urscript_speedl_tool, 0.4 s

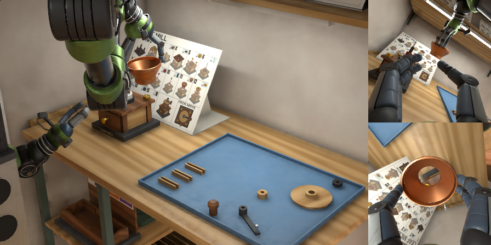R -144 607 1689, 5 100 5, -93 7 -37, 104, tips 0 -61 145, 12 59 147, -12 59 147. L -317 702 1563, 56 -36 74, 60 -45 -67, 30, tips 0 24 145, 12 -23 146, -12 -23 146. Base. Camera 880, -1 44 90, 100 3 0

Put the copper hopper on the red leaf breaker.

speedl(in_tool([-0.216, 0.048, -0.073, -0.13, 0.05, -0.36]), a=5) # right
rq_move(76) # right
set_thumb([0.000, 0.000, 0.000]) # right
set_index([0.000, 0.000, 0.000]) # right
set_middle([0.000, 0.000, 0.000]) # right
speedl(in_tool([0.000, -0.001, 0.000, 0.00, 0.00, 0.00]), a=5) # left
rq_move(195) # left
set_thumb([0.000, 0.000, 0.000]) # left
set_index([0.000, 0.000, 0.000]) # left
set_middle([0.000, 0.000, 0.000]) # left
set_base([0.000, 0.000, 0.000])
